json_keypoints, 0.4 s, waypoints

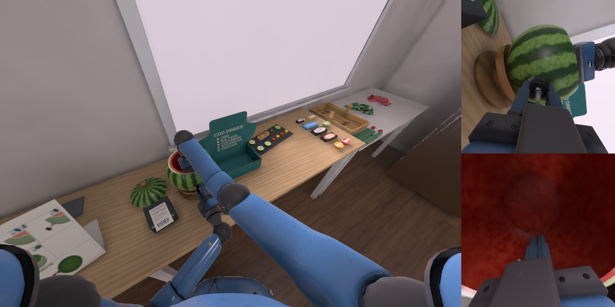R 567 183 157, -7 -3 -100, 50 -87 0, 4. L 501 145 140, 87 50 0, 23 -40 89, 34. Base. Camera 111 1 782, 70 0 -72, 0 -100 0
{"right": {"points": [575.2, 186.7, 276.4, 561.2, 193.3, 156.7, 573.3, 172.1, 156.6]}, "left": {"points": [396.7, 85.0, 139.6, 506.8, 134.1, 164.0, 494.4, 155.8, 115.7]}, "base": [0.0, 0.0, 0.000]}

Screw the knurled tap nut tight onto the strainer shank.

{"right": {"points": [575.4, 186.6, 276.2, 560.7, 194.4, 156.6, 574.2, 170.9, 156.5]}, "left": {"points": [396.9, 85.0, 139.5, 509.1, 130.7, 169.5, 492.6, 159.2, 109.6]}, "base": [-0.1, 0.1, 0.000]}
